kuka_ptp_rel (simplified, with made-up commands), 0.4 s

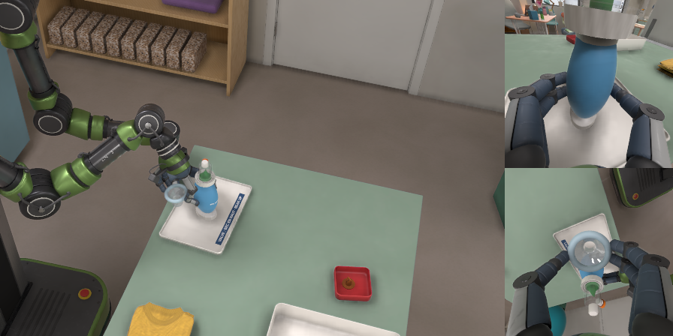R joints -34 25 100 -32 -97 -134, 561 33 1045, 2 3 -100, -92 40 0, 57, tips 0 -36 145, 12 38 146, -12 37 146. L joints 14 1 81 82 -82 2, 605 146 921, 86 -46 -23, -47 -88 2, 54, tips 0 35 145, 12 -36 145, -12 -35 145. Torso joints 688. Base. Camera 954 -1142 2414, -11 69 -72, 98 21 5

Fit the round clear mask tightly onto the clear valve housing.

R: PTP_REL {A1 -3.27, A2 11.40, A3 -10.26, A4 -1.71, A5 -2.39, A6 1.52}
R: GRIP(42.1)
L: PTP_REL {A1 -0.01, A2 -0.03, A3 0.06, A4 0.00, A5 0.00, A6 0.02}
L: GRIP(38.7)
